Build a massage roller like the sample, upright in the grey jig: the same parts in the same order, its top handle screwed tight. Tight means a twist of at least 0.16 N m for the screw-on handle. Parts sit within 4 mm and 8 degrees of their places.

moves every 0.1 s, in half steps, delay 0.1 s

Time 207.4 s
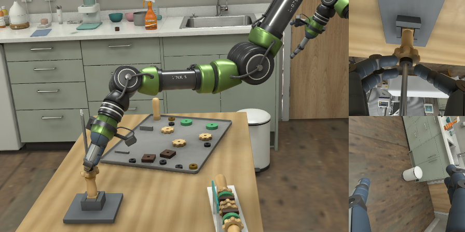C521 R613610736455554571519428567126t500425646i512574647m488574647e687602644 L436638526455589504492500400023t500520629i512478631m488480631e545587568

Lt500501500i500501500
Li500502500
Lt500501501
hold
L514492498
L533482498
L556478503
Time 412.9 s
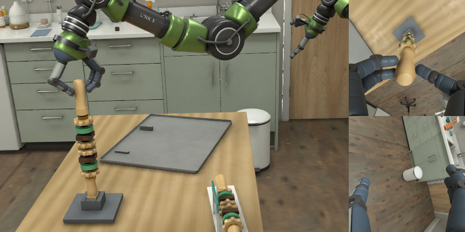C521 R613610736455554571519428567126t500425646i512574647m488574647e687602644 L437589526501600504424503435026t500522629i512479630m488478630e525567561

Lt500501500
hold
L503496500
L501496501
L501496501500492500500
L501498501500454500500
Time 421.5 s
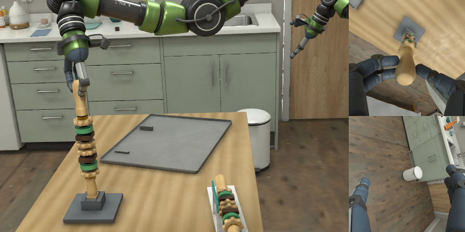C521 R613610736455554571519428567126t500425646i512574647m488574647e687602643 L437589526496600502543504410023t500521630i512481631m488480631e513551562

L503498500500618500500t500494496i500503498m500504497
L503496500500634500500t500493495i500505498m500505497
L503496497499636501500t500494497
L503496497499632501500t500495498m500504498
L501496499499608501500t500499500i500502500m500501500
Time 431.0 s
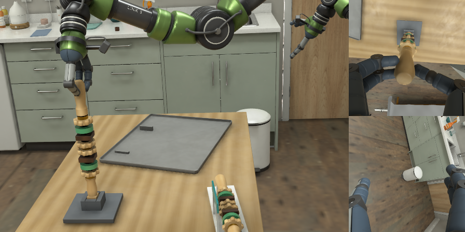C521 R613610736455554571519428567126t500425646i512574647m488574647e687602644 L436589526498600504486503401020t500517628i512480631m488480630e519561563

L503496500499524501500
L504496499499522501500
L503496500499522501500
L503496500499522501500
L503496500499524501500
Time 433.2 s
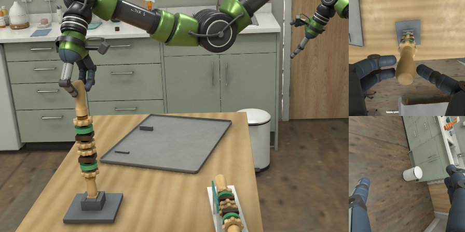C521 R613610736455554571519428567126t500425646i512574647m488574647e687602644 L436589527498600504482503402030t500523629i512476631m488476631e520563563

L504496499499384499500t500496501i500506500m500505500
L506496498499412499500t500495500m500505500
L506496498499446499500t500494500i500506500m500505500
Lt500499499i500501499m500500499
Lt500492495i500506497m500505497
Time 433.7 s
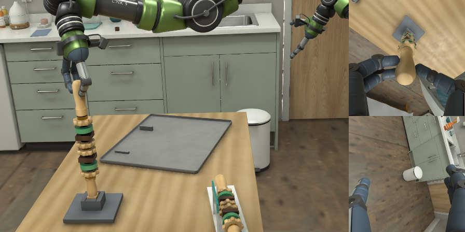C521 R613610736455554571519428567126t500425646i512574647m488574647e687602643 L436589526497600501550502413022t500520630i512481632m488480631e512549562

L503496500t500486491i500510494m500510495
Lt500485491i500511494m500511495
Li500512494m500511495
L504494499499500501500t500487492
hold
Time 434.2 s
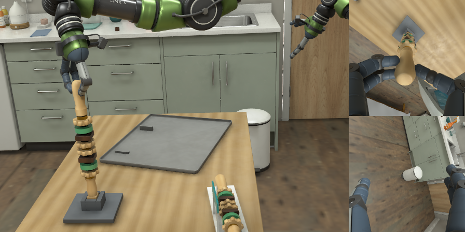C521 R613610736455554571519428567126t500425646i512574647m488574647e687602644 L436589527497600501551503414020t500518629i512481631m488481630e512547562

Lt500488493
Lt500482488i500516491m500516492
Lt500481487i500517491m500517492
L504494502500512500500t500480486i500518490
L506494500500532500500m500517491
L504494499500550500500
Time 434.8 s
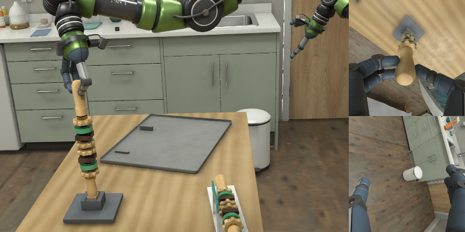C521 R613610736455554571519428567126t500425646i512574647m488574647e687602643 L436589527497600502548503412020t500518628i512481631m488481630e512548562

L504494499499558501500
L504494499497560500500t500481487
L504496499497560500500
L503496500497560500500
L504496499499560501500
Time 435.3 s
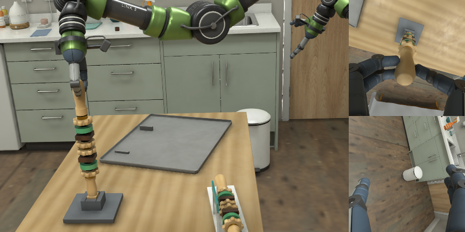C521 R613610736455554571519428567126t500425646i512574647m488574647e687602643 L436589527498600503506503400020t500518628i512481631m488481630e517557563

L504494499499552501500
L504494499499540501500
L504496499500500500500
hold
hold
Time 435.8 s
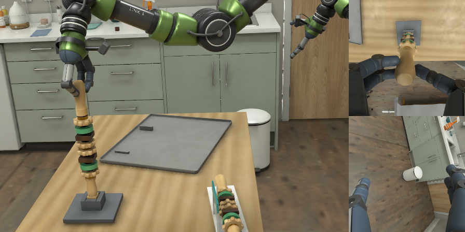C521 R613610736455554571519428567126t500425646i512574647m488574647e687602643 L436589526498600504481504402020t500518628i512481631m488481630e520562563

hold
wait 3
L504494502t500485491i500514492m500513493
Lt500495497i500505498m500505498
Lt500501500i500499500m500499500
Lt500502500i500498500m500498500
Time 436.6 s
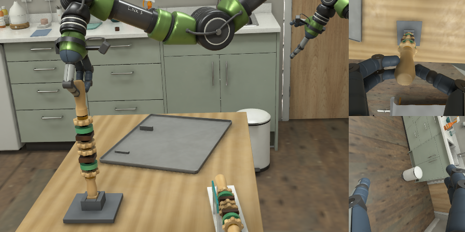C521 R613610736455554571519428567126t500425646i512574647m488574647e687602644 L436589527498600504484504401021t500519628i512481631m488481630e519561563

Lt500503500i500496500m500497500
Lt500503500m500497500
hold
Lm500499500
Lt500497501i500505500m500504500
L504498499500494500500t500496501m500505500
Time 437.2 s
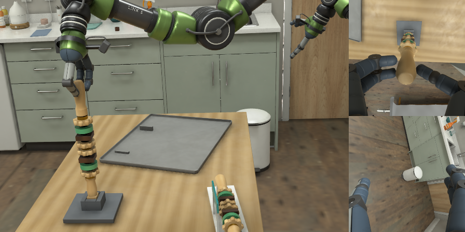C521 R613610736455554571519428567126t500425646i512574647m488574647e687602643 L436589527498600503484503401029t500523629i512477631m488477631e519561563

L504498499500490500500t500496501i500506500m500505500
L504496499499490501500t500499500i500501500m500500499
Lt500493496i500505497m500505498
Lt500486491i500510494m500509495
Lt500485490i500512494m500511495
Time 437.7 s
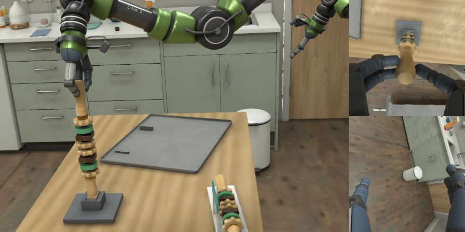C521 R613610736455554571519428567126t500425646i512574647m488574647e687602644 L436589526498600503489503401022t500520630i512481631m488480630e519561563

Lm500511495
Lt500484490i500514493m500513494
Lt500480487i500517491m500516493
Lt500480486i500518490m500516492
L503496500500508500500
L503496500500514500500m500517492
L504496499497520500500
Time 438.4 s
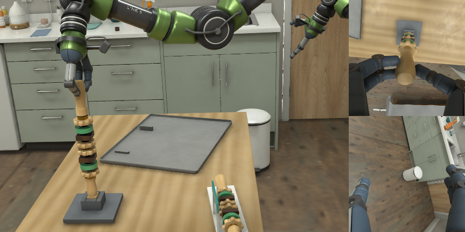C521 R613610736455554571519428567126t500425646i512574647m488574647e687602644 L436589527498600504488503401020t500518628i512481631m488481630e519561563

L504496499497522500500
L504496499499524501500
L503496500499524501500
L503496500499524501500
L503496500497522500500
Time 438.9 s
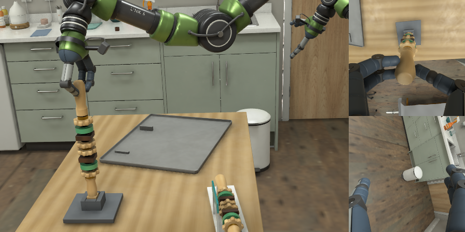C521 R613610736455554571519428567126t500425646i512574647m488574647e687602643 L436589527499600504472504404020t500518628i512481631m488481630e520563563

L503496500499522501500
L503496500499522501500
L504496499499524501500
L504496499499522501500
hold
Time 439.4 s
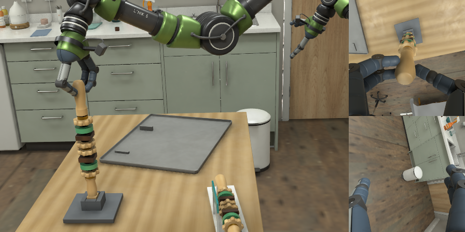C521 R613610736455554571519428567126t500425646i512574647m488574647e687602644 L436589527500600504454504411020t500518628i512481631m488481630e522565562

L503496500499508501500
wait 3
Lt500490494i500510495m500509496
Lt500499500i500501500m500501500
Lt500501500i500499500m500499500
L504496499t500502500i500497500m500497500
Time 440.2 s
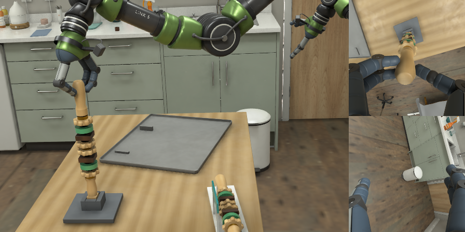C521 R613610736455554571519428567126t500425646i512574647m488574647e687602644 L436589527500600504450503414021t500519629i512481631m488481630e522565562

Lt500503500i500496500m500496500
hold
Lm500499500
hold
L503498500500478500500t500501500
L503498500500442500500
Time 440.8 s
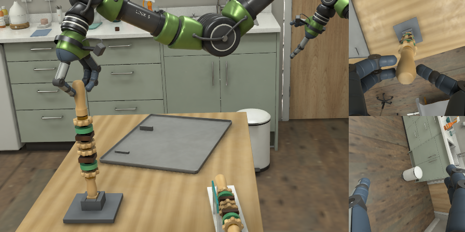C521 R613610736455554571519428567126t500425646i512574647m488574647e687602644 L436589527499600504450503413029t500523629i512477631m488477631e522565562

L504498502500410500500t500502500i500500499
L504498502500394500500
L506498500499390499500
L504496499499388499500
L504496499499406499500t500496500i500505500m500505500
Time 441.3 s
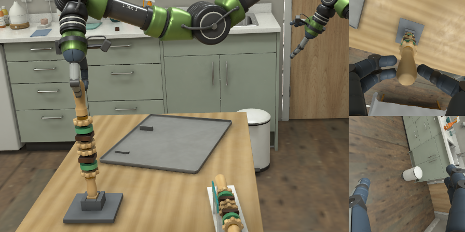C521 R613610736455554571519428567126t500425646i512574647m488574647e687602644 L436589527497600503517503402030t500525629i512477630m488477631e517557563

L504494499499438501500
L504496499500470500500t500496500i500505500m500505500
L504496499500490500500t500496500i500504500m500504500
Lt500493497i500505498m500505498
Lt500486491i500510494m500510494
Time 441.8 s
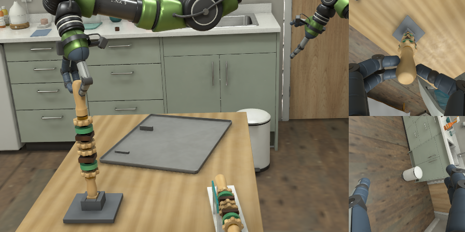C521 R613610736455554571519428567126t500425646i512574647m488574647e687602643 L436589527497600501551503414022t500521630i512482631m488481631e512548562

Lt500483488i500512493m500513493
Lt500485491i500511494m500512494
Lt500482488i500515492m500515492
Lt500482487m500516491
L506496500500510500500t500480487i500517491m500517491
L504496499500530500500
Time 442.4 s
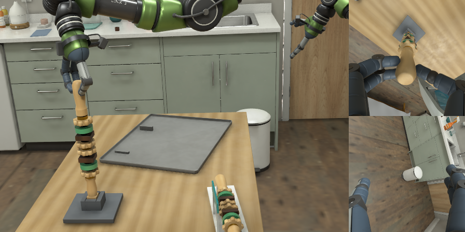C521 R613610736455554571519428567126t500425646i512574647m488574647e687602644 L436589527497600502551503414020t500519628i512482630m488482630e512548562

L504496499497548500500
L504496499497558500500
L506496500497560500500
L504496499497562500500
L503496500499562501500
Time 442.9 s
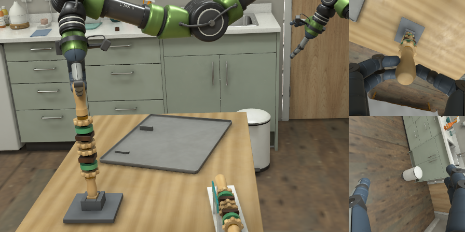C521 R613610736455554571519428567126t500425646i512574647m488574647e687602643 L436589527497600503516503401020t500519628i512482630m488482630e516555563

L501496499499560501500
L504496499499552501500
L504494499497540500500
L503494500497528500500
L503498500500488500500
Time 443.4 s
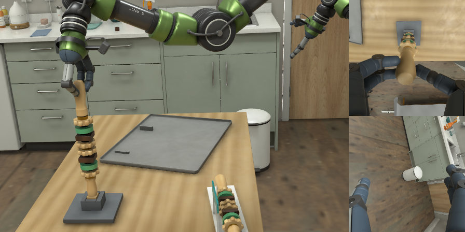C521 R613610736455554571519428567126t500425646i512574647m488574647e687602643 L436589527499600504477503403020t500519628i512482630m488482630e520562563

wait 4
L504496499
Lt500485491i500513493m500514493
Lt500495497i500505498m500505498
Lt500501500i500499500m500499500
Lt500502500i500498500m500498500
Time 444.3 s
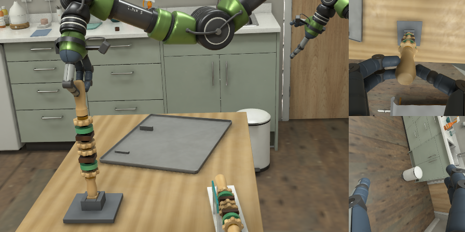C521 R613610736455554571519428567126t500425646i512574647m488574647e687602644 L436589526499600504484504401020t500519628i512482630m488482630e519561563

L503496500499500501500t500503500i500496500m500497500
Lm500497500
hold
Li500498500m500498500
Lt500497501i500504500m500505500
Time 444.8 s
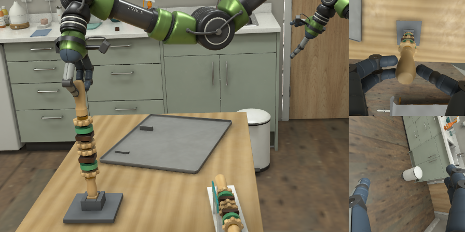C521 R613610736455554571519428567126t500425646i512574647m488574647e687602644 L436589526498600504484503401028t500523628i512478630m488478631e519561563

L504498499500494500500i500505500
L506498500500490500500t500496501m500505500
L506496500499490501500t500497499i500502499m500502499
Lt500489493i500507496m500508495
Lt500483488i500512493m500513492
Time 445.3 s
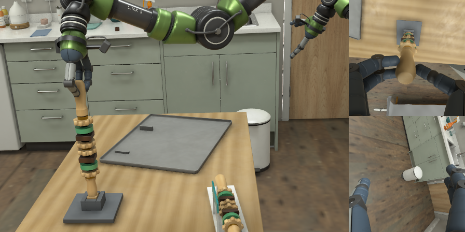C521 R613610736455554571519428567126t500425646i512574647m488574647e687602644 L436589526498600503488503401022t500520629i512481631m488481631e519561563

Lt500484490i500512494
Li500513494m500513494
L503496497500500500500t500483489i500515493m500515492
Lt500481487i500516492m500517491
hold
L503496500499508501500
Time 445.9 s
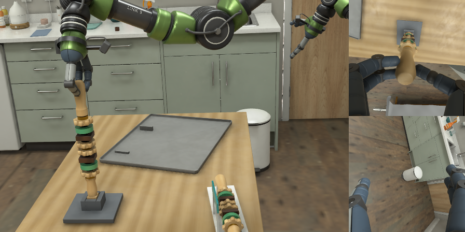C521 R613610736455554571519428567126t500425646i512574647m488574647e687602644 L436589526498600504489503401020t500519628i512481630m488481630e519560563

L503496500499516501500
L503496500497520500500
L504496499497522500500
L504496499499522501500
L504496499499524501500
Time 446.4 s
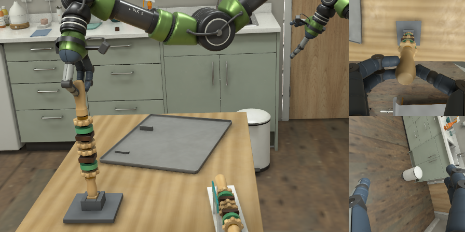C521 R613610736455554571519428567126t500425646i512574647m488574647e687602643 L436589526499600504479503402020t500519628i512481630m488481630e520562563

L503496500499524501500
L503496500499524501500
L503496500499522501500
L503496500499522501500
L504496499499522501500
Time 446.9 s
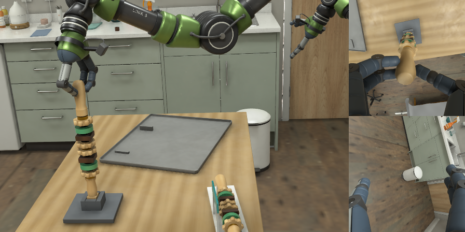C521 R613610736455554571519428567126t500425646i512574647m488574647e687602644 L436589526499600504462504408020t500519628i512481630m488481630e521564563

L504496499499522501500
hold
L503496500499508501500
hold
hold
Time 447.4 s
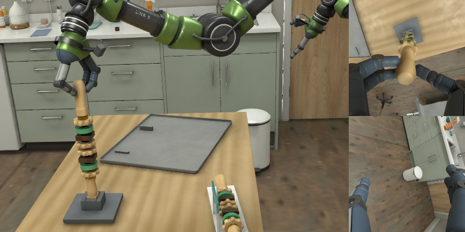C521 R613610736455554571519428567126t500425646i512574647m488574647e687602644 L436589527500600504450504413020t500519628i512481630m488481630e522565562

hold
Lt500490495i500509496m500509496
Lt500500499i500501500m500501500
Lt500501500i500499500m500499500
L504496499t500502500i500497500m500497500
Lt500502500i500497500m500497500
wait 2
Lt500501500i500499500m500498500
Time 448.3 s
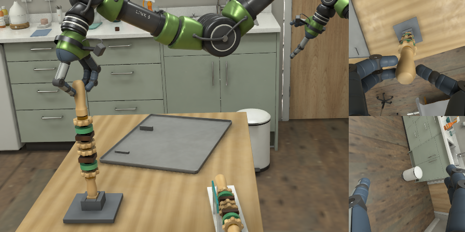C521 R613610736455554571519428567126t500425646i512574647m488574647e687602644 L436589526499600504449503414027t500522628i512478630m488478631e523565562

L503498500500480500500t500501501i500499500
L503498500500442500500t500502501i500499500
L504498502500410500500
L504496502500394500500
L506498500500388500500
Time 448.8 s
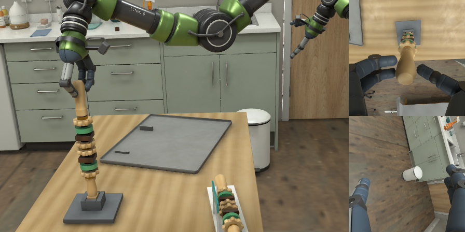C521 R613610736455554571519428567126t500425646i512574647m488574647e687602644 L436589527498600504492503400030t500524629i512477630m488476631e519560563

L504496499499388499500
L504496499499406499500t500495500i500505500m500505500
L504494499499438499500
L504496499500470500500i500505500m500505500
Lt500500499i500500499m500501500
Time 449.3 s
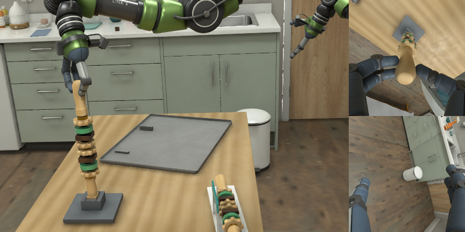C521 R613610736455554571519428567126t500425646i512574647m488574647e687602643 L436589527497600501549503413023t500521629i512480631m488480631e512549563

Lt500492496i500505497m500505497
Lt500485491i500510495m500511494
Lt500482489i500513494m500513493
Lt500484490
Lt500487493i500512495m500512495
hold
L506496500497510500500t500487492m500512494
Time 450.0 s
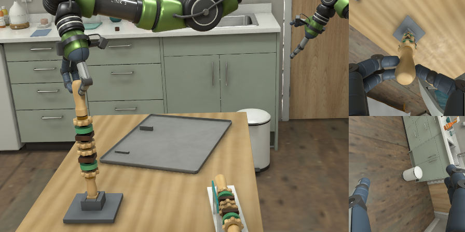C521 R613610736455554571519428567126t500425646i512574647m488574647e687602644 L436589527496600502551503414020t500518628i512481630m488481630e512548562

L504496499497530500500
L504496499500548500500
L504496499500558500500
L504496499500560500500
L503496500497562500500
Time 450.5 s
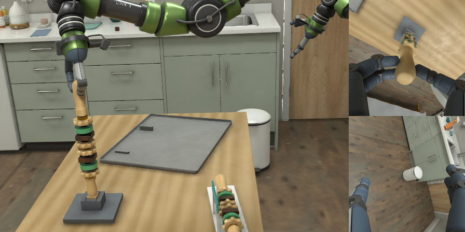C521 R613610736455554571519428567126t500425646i512574647m488574647e687602644 L436589526497600503525504403020t500518628i512481630m488481631e516555563

L503496500497560500500
L503496500499560501500
L504496499499560501500
L504496499499560501500
L504498499500498500500
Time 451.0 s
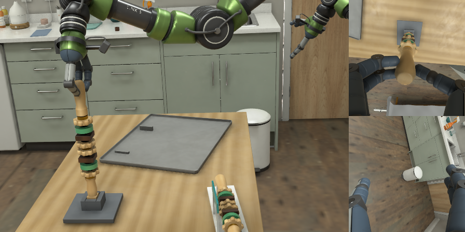C521 R613610736455554571519428567126t500425646i512574647m488574647e687602644 L436589527499600504484504401020t500518628i512481630m488481631e519561563

hold
hold
hold
hold
L503496500t500486492i500513494m500513493
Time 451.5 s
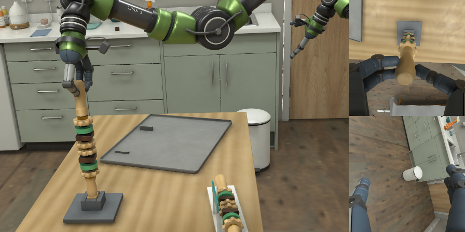C521 R613610736455554571519428567126t500425646i512574647m488574647e687602644 L436589526499600504484504401020t500518628i512481630m488481630e519561563

Lt500488494i500511495m500511495
Lt500496498i500504498m500504498
Lt500501500i500499500m500499500
Lt500502500i500498500m500498500
L504496502499500501500t500503500i500496500m500497500
Lm500497500
Li500498500
hold
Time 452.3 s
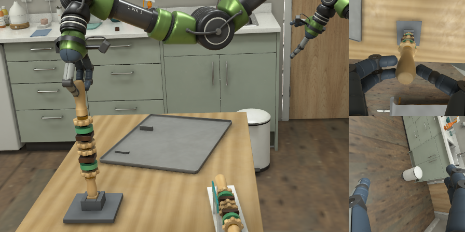C521 R613610736455554571519428567126t500425646i512574647m488574647e687602644 L436589527498600503484503401028t500522628i512477630m488478631e519561563

L504498499500498500500t500497501i500504500m500505500
L504498499500494500500t500496501i500505500
L504498499500488500500t500496501m500505500
L503498500t500499500i500499500m500501499
Lt500493496i500505498m500506497
Lt500486491i500510495m500511494
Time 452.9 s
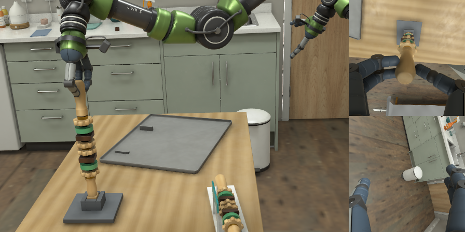C521 R613610736455554571519428567126t500425646i512574647m488574647e687602644 L436589527498600503489503401022t500520630i512480631m488480631e519560563

Lt500484489i500512494m500513493
Lt500486491m500512494
Lt500483489i500514493m500515493
Lt500481487i500516492m500517491
L504496499499500501500
L504496499499506501500i500517492
L504496499499514501500t500481487
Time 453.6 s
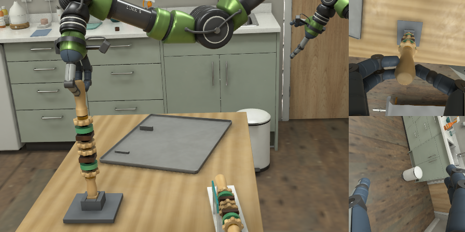C521 R613610736455554571519428567126t500425646i512574647m488574647e687602644 L436589527498600504489504401020t500518628i512481630m488481630e519560563

L503496500499520501500
L503496500499524501500
L503496500499524501500
L504496499499524501500
L503496500499522501500
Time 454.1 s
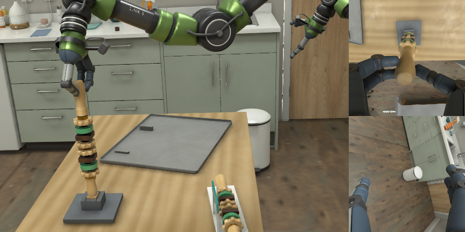C521 R613610736455554571519428567126t500425646i512574647m488574647e687602644 L436589527498600504476504403020t500518628i512481630m488481630e520562563

L503496500497522500500
L504498499500498500500
hold
hold
hold
